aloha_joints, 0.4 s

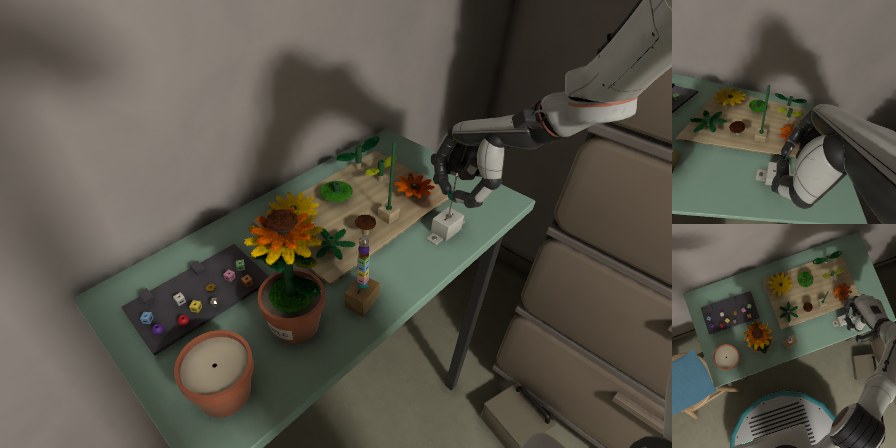R joints 57 38 97 -106 -54 112, 520 -399 843, 7 33 -94, 98 -21 0, 0, tips 24 50 154, 26 80 157, 9 63 94, -14 59 85, -31 57 76. Torso joints 497. Base. Camera 156 181 1368, 57 -48 -67, -65 -76 -2
[0.998, 0.655, 1.700, -1.858, -0.936, 1.960, 0.00, 0.024, 0.050, 0.154, 0.026, 0.080, 0.157, 0.009, 0.063, 0.094, -0.014, 0.059, 0.085, -0.031, 0.057, 0.076, 0.497, 0.000, 0.000, 0.000]

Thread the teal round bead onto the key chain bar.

[0.999, 0.714, 1.699, -1.814, -0.898, 1.872, 0.00, 0.025, 0.055, 0.152, 0.027, 0.076, 0.155, 0.009, 0.063, 0.092, -0.014, 0.060, 0.082, -0.031, 0.058, 0.074, 0.497, 0.000, 0.000, 0.000]
